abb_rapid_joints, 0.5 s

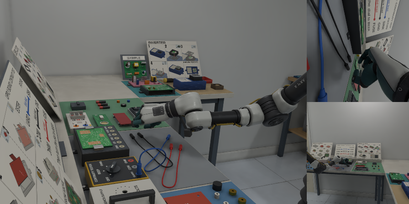R joints 4 39 88 -9 -39 2, 504 -577 892, 22 -71 -66, 97 14 18, 11, tips 18 29 106, 17 65 107, 6 44 74, -10 40 66, -21 39 59. Torso joints 356. Base. Camera 858 456 1328, -35 -89 -29, -94 35 6
MoveAbsJ [3.6,39.4,87.8,-8.7,-39.1,1.7], vmax, fine, tool0;
g_MoveTo 10.6;
Set_thumb [17.8,28.9,106.5];
Set_index [17.4,65.5,107.5];
Set_middle [6.3,43.7,74.1];
Set_ring [-9.7,40.0,65.9];
Set_little [-21.0,38.6,59.2];
Set_torso [355.9];
Set_base [0.0,0.0,0.0];

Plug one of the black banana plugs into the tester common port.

MoveAbsJ [3.9,38.5,85.1,-10.1,-36.3,1.5], vmax, fine, tool0;
g_MoveTo 4.7;
Set_thumb [17.8,32.4,105.5];
Set_index [18.0,63.0,106.5];
Set_middle [6.3,43.7,73.2];
Set_ring [-9.8,40.0,65.5];
Set_little [-21.0,39.6,58.7];
Set_base [0.1,0.1,0.0];
